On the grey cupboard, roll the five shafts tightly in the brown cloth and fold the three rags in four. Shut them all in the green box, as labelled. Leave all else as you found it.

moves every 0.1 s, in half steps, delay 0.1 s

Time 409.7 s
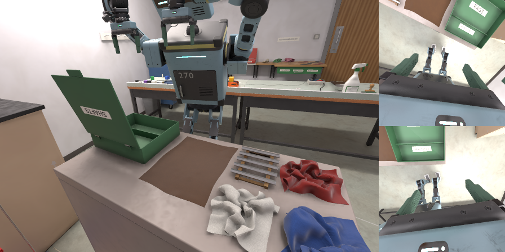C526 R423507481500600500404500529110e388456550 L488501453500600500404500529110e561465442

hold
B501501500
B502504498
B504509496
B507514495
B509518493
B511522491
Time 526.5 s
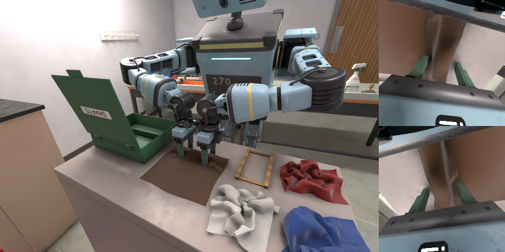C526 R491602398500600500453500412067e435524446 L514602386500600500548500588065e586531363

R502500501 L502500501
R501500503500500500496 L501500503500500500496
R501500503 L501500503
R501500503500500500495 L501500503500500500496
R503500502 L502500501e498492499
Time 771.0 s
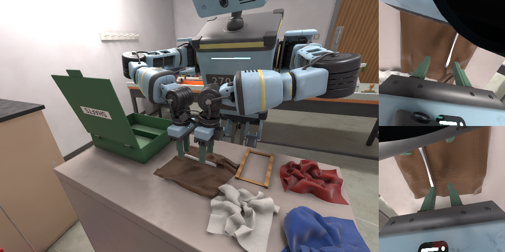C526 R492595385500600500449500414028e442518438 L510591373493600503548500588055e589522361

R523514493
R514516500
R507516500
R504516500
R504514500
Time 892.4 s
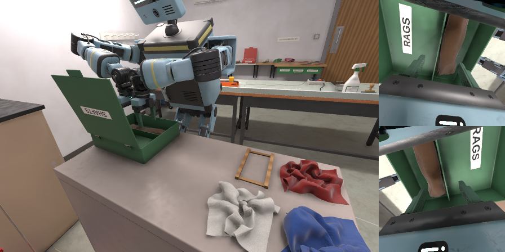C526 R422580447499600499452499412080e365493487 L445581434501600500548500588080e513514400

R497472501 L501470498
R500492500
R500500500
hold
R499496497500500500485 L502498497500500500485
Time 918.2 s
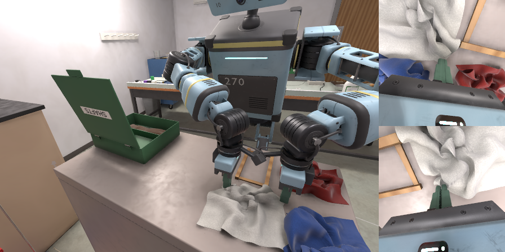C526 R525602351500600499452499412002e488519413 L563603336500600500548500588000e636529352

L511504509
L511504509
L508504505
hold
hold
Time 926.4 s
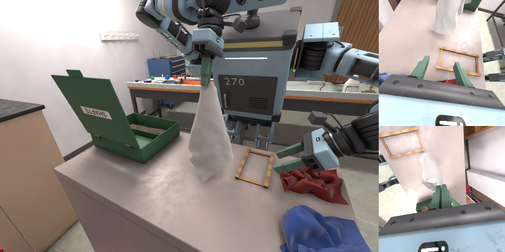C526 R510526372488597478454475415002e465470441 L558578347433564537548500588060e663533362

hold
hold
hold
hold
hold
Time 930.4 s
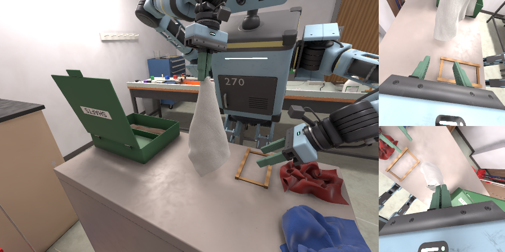C526 R508523373488597477414478454002e464468444 L547575350433564537548500588057e655533358

R498500503495534492500 L495500504
R499498502495532492500 L495500504
R497500501495532492500 L493500503
R497500501495534492500 L493498503
R496500502495534492500 L494498501
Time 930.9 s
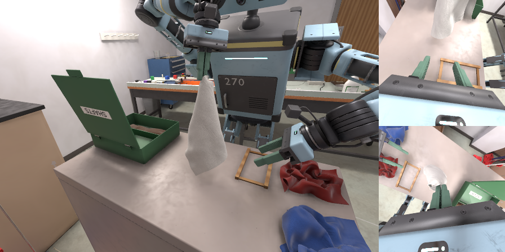C526 R507523373488597477403484485002e464467445 L546575350433564537548500588057e654533358

R496500502496534491500e492510497 L496500502
R497500501496534491500 L495500504
R497500501495534492500 L493500503
R499498502495534492500 L494500501
R499498502495534492500 L494500501
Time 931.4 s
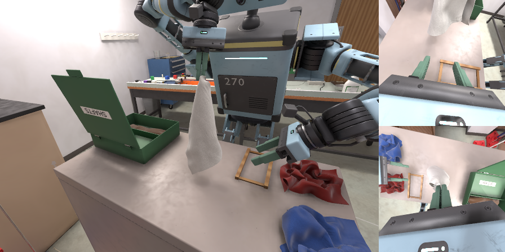C526 R506523374488597477401491515002e463468445 L544574351433564537548500588057e653533357

R497500501495534492500 L493500503
R496500502495532492500 L493498503
R496500502495532492500 L495498504
R497500501496534491500e492510497 L495498504
R497500501496534491500 L493500503
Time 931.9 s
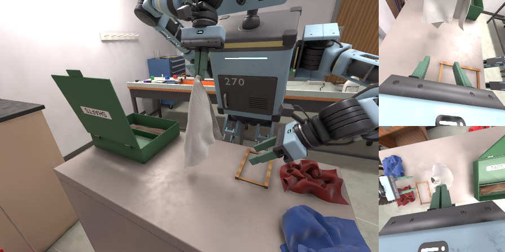C526 R506522374488596477411499545002e463467446 L543574352433564537548500588057e652534357

R497500501495534492500 L494500501
R499498502495532492500 L496500502
R499498502497526493500
R499500502498518496500
R500500500498514496500
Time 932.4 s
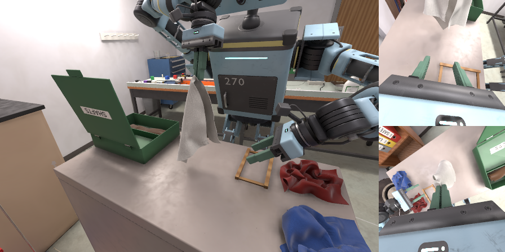C526 R505522374488597477430508571002e462468446 L542574352433564537548500588057e651534357

R500500500498514496500
R500500500499514497500
R500500500499514497500
hold
hold
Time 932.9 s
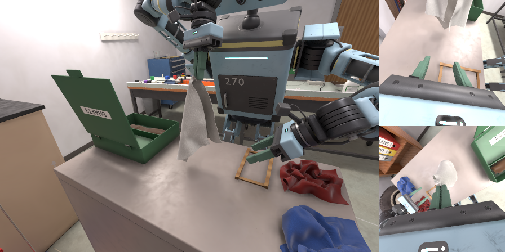C526 R505522374488597477439511579002e462467446 L542574352433564537548500588057e651534357

hold
hold
hold
hold
hold
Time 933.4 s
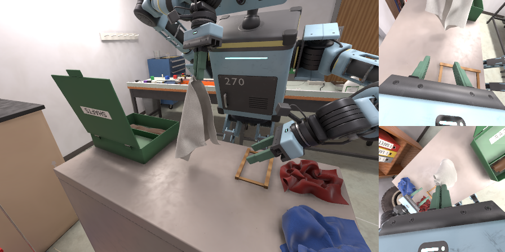C526 R505522374488597477440511579002e462467446 L542574352433564537548500588057e651534357

hold
hold
hold
hold
hold
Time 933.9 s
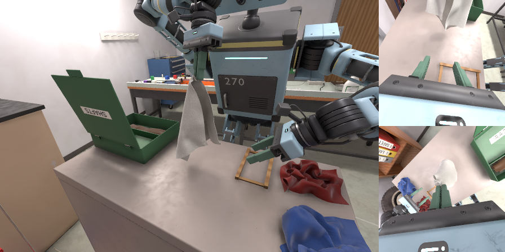C526 R505522374488597477440511579002e462467446 L542574352433564537548500588057e651534357

hold
hold
hold
hold
hold
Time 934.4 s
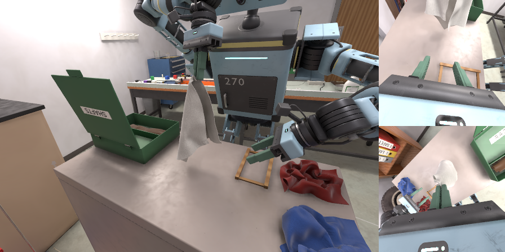C526 R505522374488597477440511579002e462467446 L542574352433564537548500588057e651534357

hold
hold
hold
hold
hold
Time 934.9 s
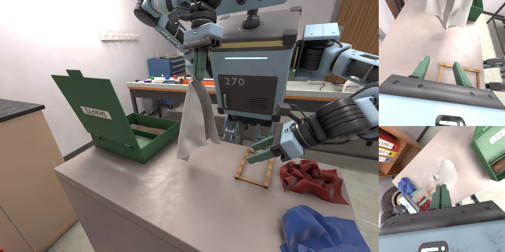C526 R505522374488597477440511579002e462467446 L542574352433564537548500588057e651534357

hold
hold
hold
hold
L480498509500500500494e485494493
L460494518500500500490e470494488
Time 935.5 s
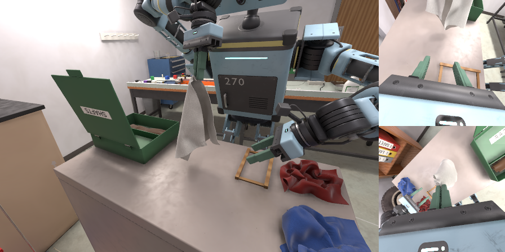C526 R505522374488597477440511579002e462467446 L541574352433564537547500588057e651534357

L453492522e463496488
L454492521500500500495
L454492521
L455494519499500502496
L459496519
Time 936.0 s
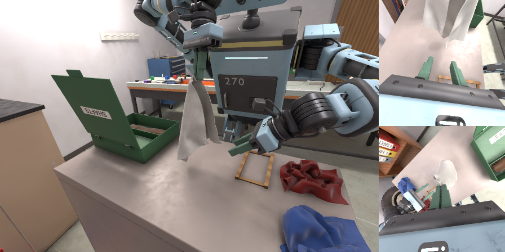C526 R505522374488597477440511579002e462467446 L528572358433564537548500588038e641533354

L464498520498500499496
L467500519
L468500517e471494494
L477500514
L487500506500500500496
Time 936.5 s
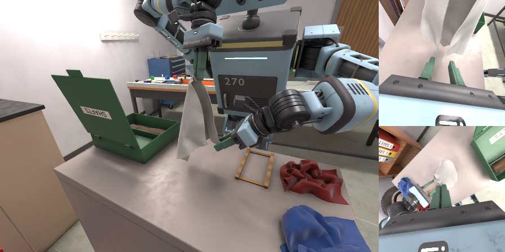C526 R505522374488597477440511579002e462468446 L519572363433565536548500588034e632533352

L492500505
L494500506
L496500502
hold
hold
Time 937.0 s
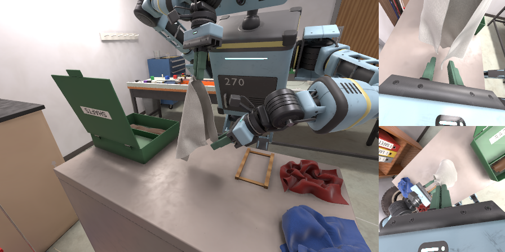C526 R505522374488597477440511579002e462468446 L517572364433565536548500588030e630532352

L500500500500500500492
hold
hold
hold
L500500500500500500493
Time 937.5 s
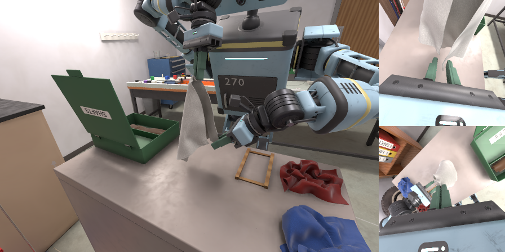C526 R505522374488597477440511579002e462468446 L517572364433565536548500588022e630532352

hold
L500500500500500500494
hold
L500500500500500500495
hold
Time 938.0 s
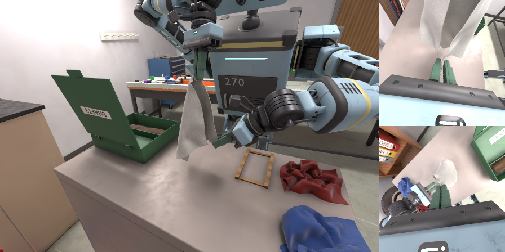C526 R505522374488597477440511579002e462468446 L517572364433565536548500588002e630532352

hold
hold
hold
hold
hold
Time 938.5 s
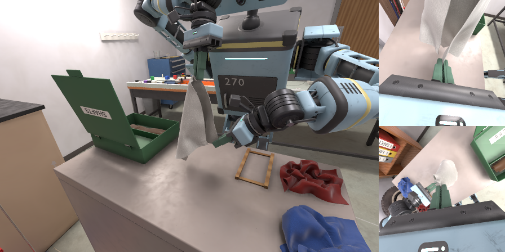C526 R505522374488597477440511579002e462468446 L517572364433565536548500588002e630532352

hold
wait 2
R494500506500504500500 L503498502499500497500
R489500510499508497500 L507494504499500494500
R486500515500512496500 L508490505495500492500
R484502518503514495500e482508510 L510488504495500490500
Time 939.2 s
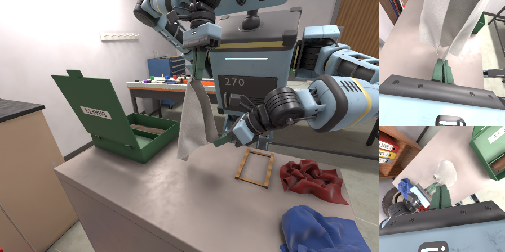C526 R504522375488597477442512581002e461468447 L518571365434566536548500588002e630531352

R483502520503514495500e476518508 L511486505493500489500
R480504520503514495500 L510484506492500486500
R479506522503516495500 L511486509493500484500
R478504524502520494500 L511480509492500486500
R477504526502520494500 L512478510491500485500
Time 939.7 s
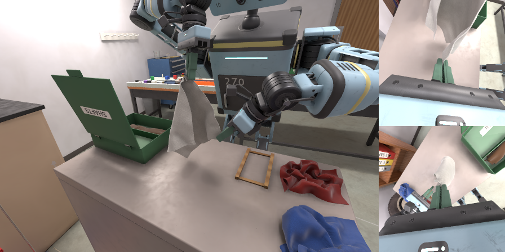C526 R498523382490598482457512589002e455471452 L521567366443576531548500588002e628522350

R478506527503520495500 L511476509490500482500
R477508526504522493500 L510476511490502482500
R477510526504522493500 L510474511490502482500
R478512527504522493500 L510472511490500482500
R481512526503522495500 L509470513490500482500e477452502
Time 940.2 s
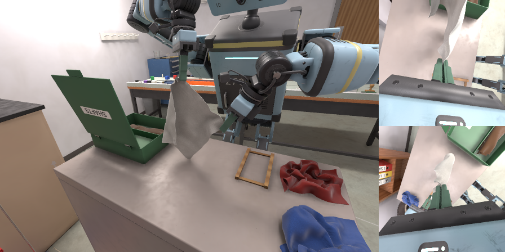C526 R493525388493599486474512596002e450472457 L523561369456586524548500588002e624514350

R481512526505522496500 L508468514490500482500
R481512523506522494500 L507468516488500481500
R483512523504524493500 L505468515488500481500
R485514524503524495500 L505470515490500482500
R486514522505522496500e483520513 L502468515492500483500
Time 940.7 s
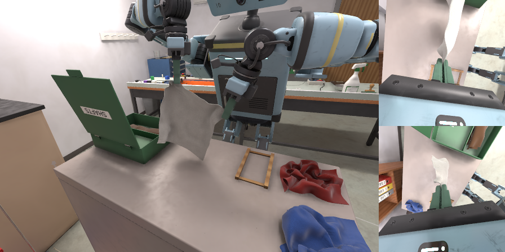C526 R487529396496600491499508600002e445475464 L525551373473595514548501588002e615500352

R487514520505520496500 L502468515492500483500
R487514518505520496500 L500472514492500483500
R489514517505520496500 L499472516492500483500
R492514516504518498500 L499474516492500486500
R494512513504516498500 L499476513491500487500
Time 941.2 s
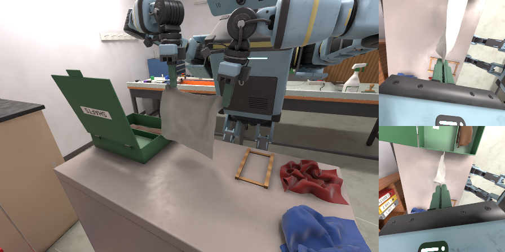C526 R484533401498600496518504598002e442479467 L526543378488599506548500588002e606491356

R495510511504514498500 L497478512493500489500
R495510511504514498500 L497480512495500490500
R496508510503512499500 L498482511495500490500
R497506508501510498500 L497486508495500492500
L498492503498500496500
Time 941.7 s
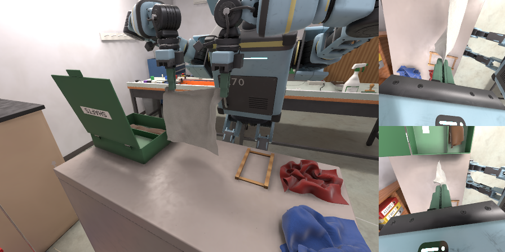C526 R482535404499600499530501595002e441480468 L525538381498600501548500588002e600486359

hold
hold
hold
hold
hold
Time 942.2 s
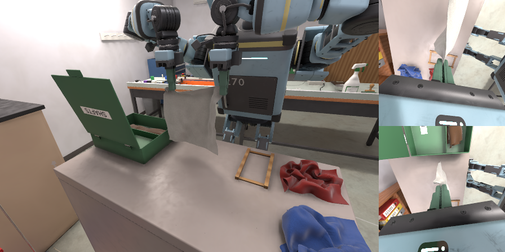C526 R482536404500600499532501595002e441480469 L525536381500600500548500588002e598485360

hold
hold
hold
hold
hold
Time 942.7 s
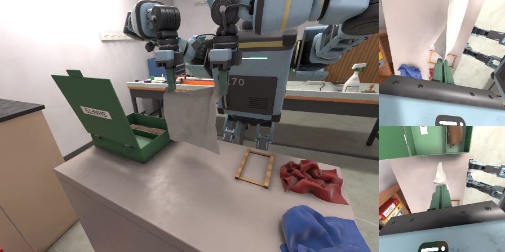C526 R482536404500600499532501595002e441480469 L525537381500600500548500588002e598485360

hold
hold
hold
hold
hold
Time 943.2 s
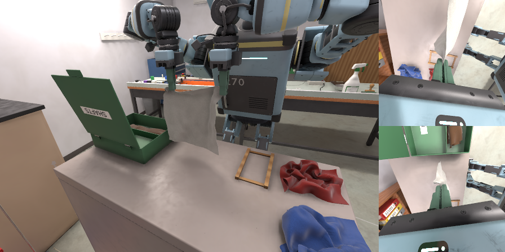C526 R482536404500600499532501595002e441480469 L525537381500600500548500588002e598485360

hold
hold
R500500500502500501500
R499500502502502504500 L503500499499500497500
R496500502502504504500 L504500498
R496500502502504504500 L504500498498500499500e501492503
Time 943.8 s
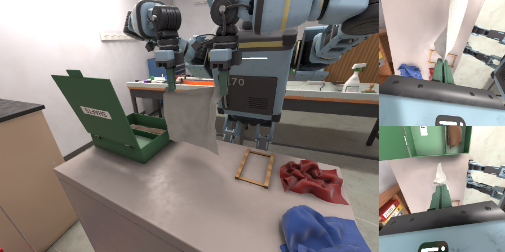C526 R482536404498600500533500594002e441480469 L525537381501600500548500588002e598485360

R496500502502502504500 L504500498498500499500e501492503
R496500502502502504500 L504500498499500497500e498494503
R496500502502502504500 L504500498499500497500e496498502
R496500502502502504500 L503498499498500496500
R497500501501504506500 L503498499
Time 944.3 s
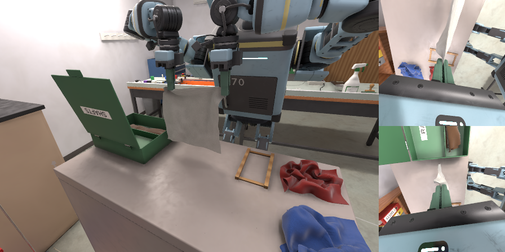C526 R481536405495600503535499594002e442479468 L526536380503600498548500588002e598484360

R496500502501504506500 L504500498499500497500
R496500502504502505500 L505500496499500497500
R496500502504502505500
R500500500500500500500 L500500500
R501500498498500499500
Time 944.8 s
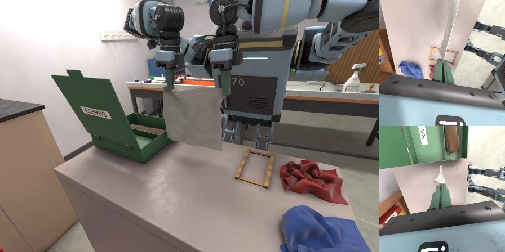C526 R481536405492600504537499593002e442478467 L527536380505600498548500588002e598484361

hold
hold
hold
hold
R499500502
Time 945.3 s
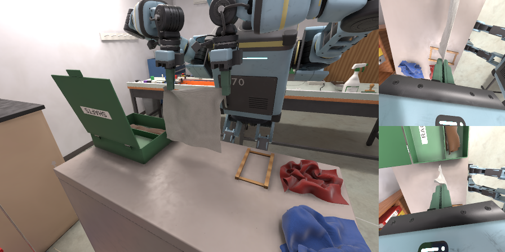C526 R481536405492600504537499593002e442478467 L527536380505600498548500588002e598484361

hold
hold
hold
hold
hold
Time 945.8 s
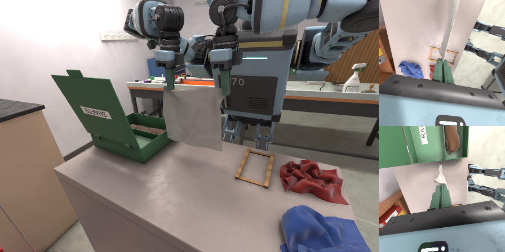C526 R481536405492600504537499593002e442478467 L527536380505600498548500588002e598484361

hold
hold
hold
hold
hold
R492502483502502504500 L493502484498500499500
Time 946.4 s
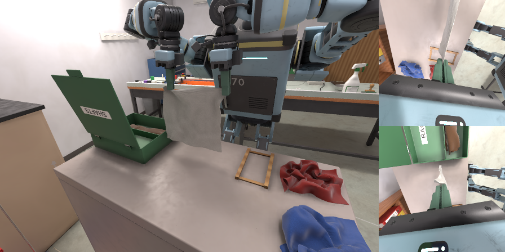C526 R481536405492600504537499593002e442478467 L527536380505600498548500588002e598484361

R485504467 L485504467
R482506460502502501500 L483506459
R482506460 L483506459
R484506462 L484504462
R483506463500502500500 L485504464
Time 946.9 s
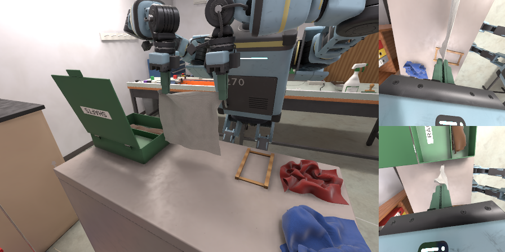C526 R476537395491599506538498592002e445479459 L522538370505600497548500588002e595487360

R484508466 L486508465
R487512468 L487512468
R488514471e509504482 L486514470e492504502
R488516471e509504482 L488512471
R486514470 L489512469
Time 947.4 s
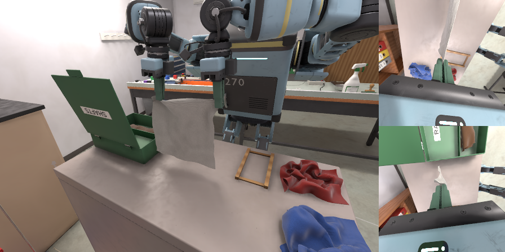C526 R473540386491599506539498592002e447481454 L519541361506600497548500588002e592489361

R487514473 L488514471
R491514480 L492514479
R495514490 L496512488
R494512494 L497512493
R496512495 L498514496
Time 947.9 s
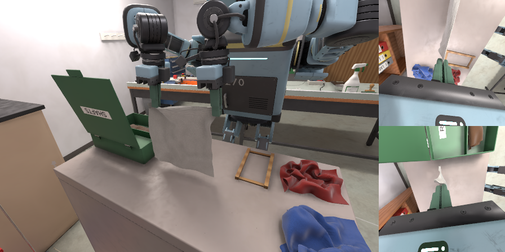C526 R470544381491599506539498592002e448484450 L516544356505600497548500588002e590492361

R500514500 L500514500
R503514507 L504514505
R504514512 L506512509
R506514513 L509514513
R510518518 L511518516
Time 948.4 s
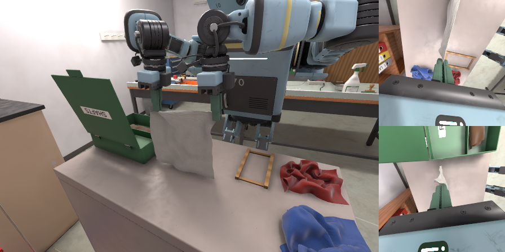C526 R471547383491599506539498592002e447485450 L517548358505600497548500588002e591493360

R511520524 L514522523
R513522527 L516522527
R515522528500500500500e490500515 L516522527
R515522528e493496515 L516522527
R513522527 L516522527
